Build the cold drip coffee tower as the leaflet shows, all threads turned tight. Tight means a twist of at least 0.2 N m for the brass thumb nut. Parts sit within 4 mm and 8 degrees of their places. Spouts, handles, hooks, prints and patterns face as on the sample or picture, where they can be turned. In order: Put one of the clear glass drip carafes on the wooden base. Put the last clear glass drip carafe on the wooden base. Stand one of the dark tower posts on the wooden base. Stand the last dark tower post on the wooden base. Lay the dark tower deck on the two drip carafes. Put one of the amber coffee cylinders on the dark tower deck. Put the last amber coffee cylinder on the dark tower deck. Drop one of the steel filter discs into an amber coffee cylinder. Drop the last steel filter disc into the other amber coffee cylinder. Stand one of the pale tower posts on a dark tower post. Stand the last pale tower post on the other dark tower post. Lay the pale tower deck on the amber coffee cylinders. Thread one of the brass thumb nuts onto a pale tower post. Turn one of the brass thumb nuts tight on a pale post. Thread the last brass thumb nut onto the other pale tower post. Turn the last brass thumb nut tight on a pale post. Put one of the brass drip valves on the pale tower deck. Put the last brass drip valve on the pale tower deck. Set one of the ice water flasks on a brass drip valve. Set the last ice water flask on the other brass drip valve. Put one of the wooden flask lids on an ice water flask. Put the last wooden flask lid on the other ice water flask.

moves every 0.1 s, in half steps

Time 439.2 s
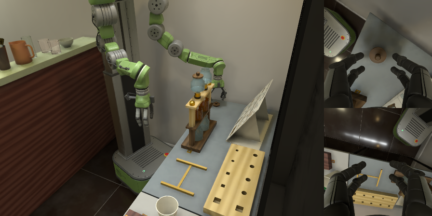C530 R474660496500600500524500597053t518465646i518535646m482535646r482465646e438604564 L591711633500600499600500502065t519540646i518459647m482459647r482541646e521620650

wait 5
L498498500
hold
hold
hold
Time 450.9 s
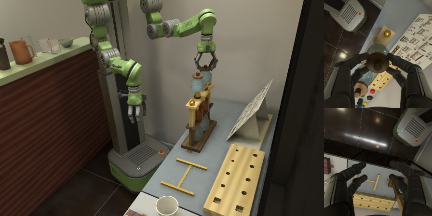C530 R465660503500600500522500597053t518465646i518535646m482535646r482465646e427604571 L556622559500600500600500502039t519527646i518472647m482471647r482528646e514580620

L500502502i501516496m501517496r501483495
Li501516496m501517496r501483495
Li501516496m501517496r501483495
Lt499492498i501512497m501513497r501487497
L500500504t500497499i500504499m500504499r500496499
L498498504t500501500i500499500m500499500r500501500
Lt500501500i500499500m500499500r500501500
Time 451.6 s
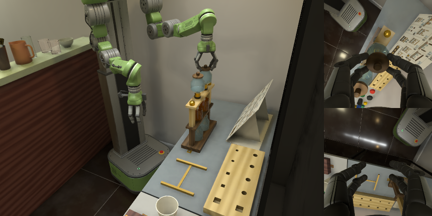C530 R465660503500600500523500597053t518465646i518535646m482535646r482465646e427604571 L557622559500600500600500502040t519527646i518471647m482470647r482528646e515580620

Lt500502500i500499500m500499500r500502500
Lt500502500i500498500m500498500r500502500
Lt500506500i500495500m500495500r500506500
Lt500507500i500493500m500493500r500507500
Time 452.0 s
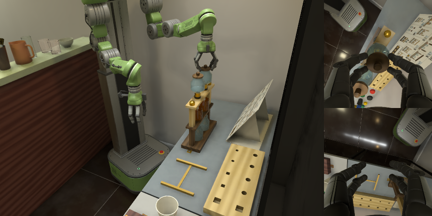C530 R465660503500600500523500597053t518465646i518535646m482535646r482465646e427604571 L556622559500600500600500502047t519531646i518468647m482468647r482532646e514580620

L500498502i500495500m500495500r500505500
L500496502t500502500i500498500m500499500r500501500
L500476502t500506500i500495500m500495500r500505500
L500450504t500511501i500489500m500490500r500511501
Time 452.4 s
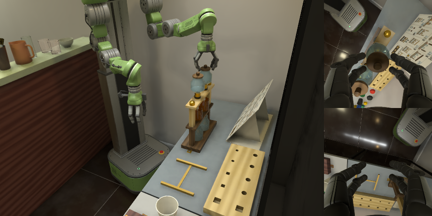C530 R465660503500600500523500597053t518465646i518535646m482535646r482465646e427604571 L556620559499600500600501502058t519537646i518463647m482463647r482537646e515579620

L500432504t500513501i500486500m500487500r500514501
L498428504t500509500i500490500r500510500
L498442502
L498464502
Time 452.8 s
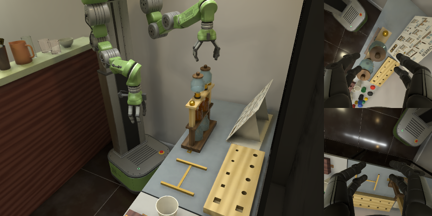C530 R465660503500600500523500597053t518465646i518535646m482535646r482465646e427604571 L556606559500600500600500502083t519550647i518450647m482451647r482550647e515568619

L500484502
L500494502
hold
hold
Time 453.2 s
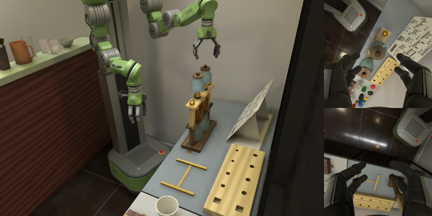C530 R465660503500600500523500597053t518465646i518535646m482535646r482465646e427604571 L557604558500600500600500502084t519550647i518450647m482450647r482550647e515567619

B497498500
B487493500
B473486500
B462480500
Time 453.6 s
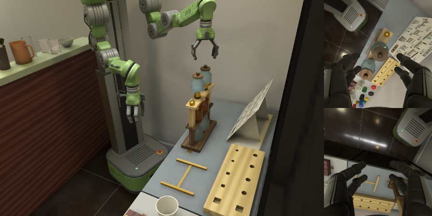C530 R461661505499600500522500597053t518465646i518535646m482535646r482465646e421604573 L553605560499600500600501502084t519550647i518450647m482450647r482550647e509567621

B455475500
B454475500
B459478501
B471484501
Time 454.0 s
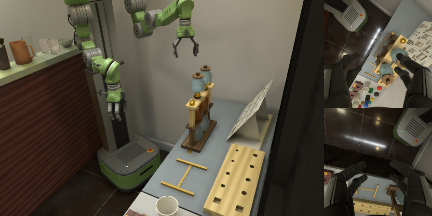C530 R436659512501600500522500597053t518465646i518535646m482535646r482465646e401604579 L528603568500600500600500502084t519550647i518450647m482450647r482550647e489567628

B486492500
hold
hold
L510504500
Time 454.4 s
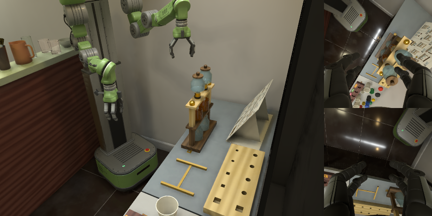C530 R435660513500600500522500597053t518465646i518535646m482535646r482465646e397604580 L527604568499600500600501502084t519550647i518450647m482450647r482550647e485567628

hold
hold
hold
hold
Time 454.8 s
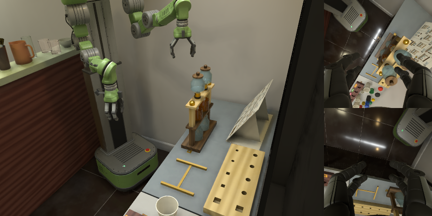C530 R435660513500600500522500597053t518465646i518535646m482535646r482465646e397604581 L526604568500600500600500502084t519550647i518450647m482450647r482550647e485567629

hold
hold
hold
L500498504
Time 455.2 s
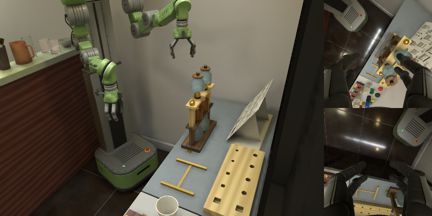C530 R435660512500600500522500597053t518465646i518535646m482535646r482465646e397604580 L527604568499600500600501502084t519550647i518450647m482450647r482550647e485567628

hold
hold
hold
hold
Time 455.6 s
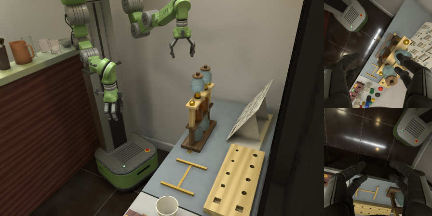C530 R434660513500600500522500597053t518465646i518535646m482535646r482465646e397604580 L526604568500600500600500502084t519550647i518450647m482450647r482550647e485567629

hold
hold
hold
hold
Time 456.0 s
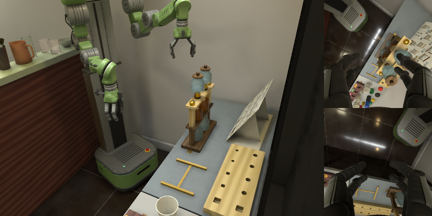C530 R435660513500600500522500597053t518465646i518535646m482535646r482465646e397604580 L526604568500600500600500502084t519550647i518450647m482450647r482550647e485567629

hold
hold
hold
hold
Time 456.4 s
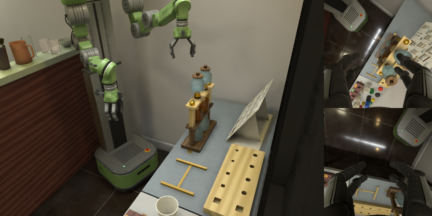C530 R435660513500600500522500597053t518465646i518535646m482535646r482465646e397604580 L526604568500600500600500502084t519550647i518450647m482450647r482550647e485567629

done
